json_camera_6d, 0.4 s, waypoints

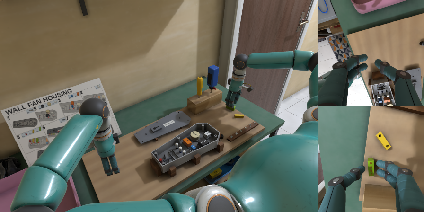R 392 -15 1085, 5 81 59, -72 44 -54, 25, tips 0 -22 145, 12 21 146, -12 21 146. L -154 199 688, 8 79 60, -25 -57 78, 16, tips 0 17 146, 12 -16 147, -12 -15 146. Base. Camera 736, -7 -79 -60
{"right": {"position": [0.392, -0.015, 1.085], "rotation": [0.695, 0.394, -0.601, -0.717, 0.441, -0.540], "gripper": 0.025, "thumb": [0.000, -0.022, 0.145], "index": [0.012, 0.021, 0.146], "middle": [-0.012, 0.021, 0.146]}, "left": {"position": [-0.154, 0.199, 0.688], "rotation": [-0.965, 0.211, -0.156, -0.251, -0.570, 0.782], "gripper": 0.016, "thumb": [0.000, 0.017, 0.146], "index": [0.012, -0.016, 0.147], "middle": [-0.012, -0.015, 0.146]}, "base": [0.000, 0.000, 0.000]}

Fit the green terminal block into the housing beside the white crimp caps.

{"right": {"position": [0.393, -0.003, 1.093], "rotation": [0.695, 0.394, -0.601, -0.717, 0.441, -0.540], "gripper": 0.026, "thumb": [0.000, -0.023, 0.146], "index": [0.012, 0.021, 0.146], "middle": [-0.012, 0.021, 0.147]}, "left": {"position": [-0.154, 0.199, 0.688], "rotation": [-0.965, 0.210, -0.158, -0.253, -0.570, 0.782], "gripper": 0.017, "thumb": [0.000, 0.017, 0.146], "index": [0.012, -0.016, 0.147], "middle": [-0.012, -0.016, 0.146]}, "base": [0.000, 0.000, 0.000]}
